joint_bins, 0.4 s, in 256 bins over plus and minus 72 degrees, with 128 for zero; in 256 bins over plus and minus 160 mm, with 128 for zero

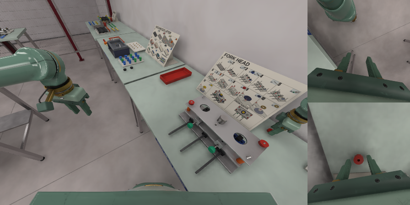R joints 64 73 -82 52 119 -80 -40, 394 -660 26, 0 0 -100, -64 77 0, 48. L joints 107 67 -101 123 128 -106 80, 388 300 204, -1 1 -100, 15 99 0, 46. Torso joints 369. Base. Head 0 49. Camera 133 0 553, 66 0 -75, 0 -100 0

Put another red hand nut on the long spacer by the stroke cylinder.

127 126 128 125 128 129 126 111 128 128 128 128 128 128 128 108 128 128 128 128 128 128
